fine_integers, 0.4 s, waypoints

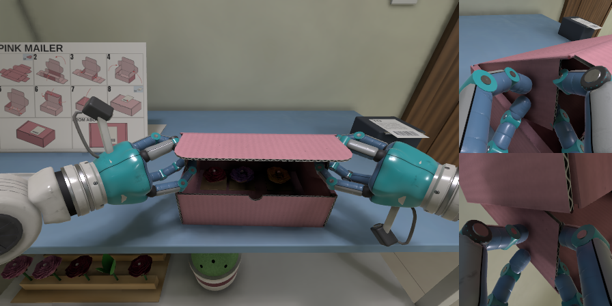R 432 -154 119, 75 66 -11, -28 47 84, 19, tips 0 -18 120, 12 0 119, 0 14 119, -16 0 119. L 434 71 115, 69 -71 -12, -32 -45 83, 23, tips 0 21 121, 14 0 118, 0 -16 119, -15 0 119. Base. Head 0 32. Camera 165 0 287, 85 0 -53, 0 -100 0
43181,-15392,11939,2640,18411,12612,1905,0,-1812,12027,1231,0,11861,0,1433,11928,-1613,0,11899,43416,7074,11517,17878,1799,9901,2311,0,2061,12114,1379,0,11776,0,-1591,11893,-1460,0,11940,0,0,0,-9,5572

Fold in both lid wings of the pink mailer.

43750,-15277,13329,3420,20368,12707,408,0,-1310,11726,833,0,11561,0,735,11528,-713,0,11499,44046,6928,12948,19169,2356,8062,847,0,1663,12015,981,0,11673,0,-1190,11792,-1063,0,11840,0,0,5,-3,5571
